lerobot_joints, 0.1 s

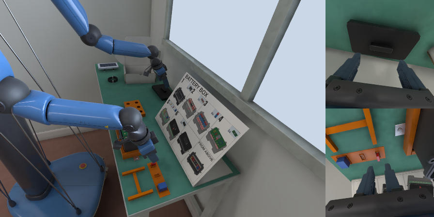R joints 1 5 79 8 -62 -21, 543 -193 70, 37 12 -92, -31 95 0, 26. L joints 16 21 59 -3 -56 7, 623 376 85, 39 15 -91, -36 93 0, 86. Torso joints 789. Base. Camera 505 -624 621, 10 80 -60, 99 -6 8
{"right_j1.pos": 0.7, "right_j2.pos": 5.0, "right_j3.pos": 79.0, "right_j4.pos": 8.0, "right_j5.pos": -62.4, "right_j6.pos": -21.0, "right_grip.pos": 27, "left_j1.pos": 15.5, "left_j2.pos": 21.5, "left_j3.pos": 58.7, "left_j4.pos": -3.0, "left_j5.pos": -55.7, "left_j6.pos": 7.0, "left_grip.pos": 91, "t1.pos": 789.2, "forward.pos": 0.0, "left.pos": 0.0, "turn_left.pos": 0.0}

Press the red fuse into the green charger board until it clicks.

{"right_j1.pos": 0.6, "right_j2.pos": 5.4, "right_j3.pos": 77.1, "right_j4.pos": 8.0, "right_j5.pos": -60.9, "right_j6.pos": -21.2, "right_grip.pos": 27, "left_j1.pos": 15.5, "left_j2.pos": 21.5, "left_j3.pos": 58.6, "left_j4.pos": -3.0, "left_j5.pos": -55.7, "left_j6.pos": 7.0, "left_grip.pos": 91, "t1.pos": 789.1, "forward.pos": 0.1, "left.pos": 0.1, "turn_left.pos": 0.0}
